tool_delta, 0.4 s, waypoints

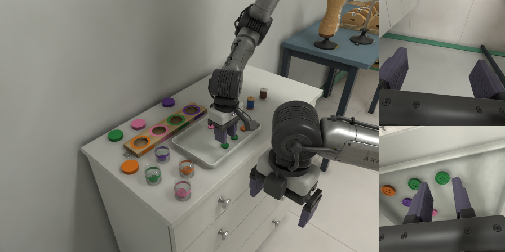R 78 570 697, 0 100 0, -72 0 -69, 32. L 152 476 375, 0 100 0, 72 0 -69, 94. Base. Camera 618, -3 61 79, 100 5 0

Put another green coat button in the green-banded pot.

R500500529500500500501 L500500500 B500500500
